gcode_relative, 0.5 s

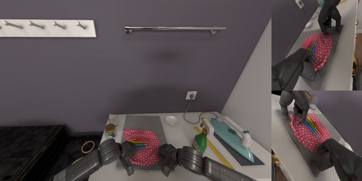R 380 -141 239, 0 0 -100, 90 44 0, 17, tips 15 26 124, 14 73 125, 6 44 74, -10 40 66, -22 39 60. L 381 42 242, 0 -1 -100, -78 63 0, 18, tips 15 -24 124, 15 -70 125, 6 -44 74, -10 -40 65, -22 -39 59. Base. Camera 92 3 822, 90 4 -44, 4 -100 0

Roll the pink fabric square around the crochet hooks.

T1 G91 G1 X0.0 Y0.0 Z0.0 A0.0 B0.0 C0.0 S13.2
T1 M100 (index) 1.3 -6.8 -1.2
T2 G91 G1 X0.0 Y0.0 Z0.0 A0.0 B0.0 C0.0 S17.8
T2 M100 (ring) 0.0 0.1 1.0
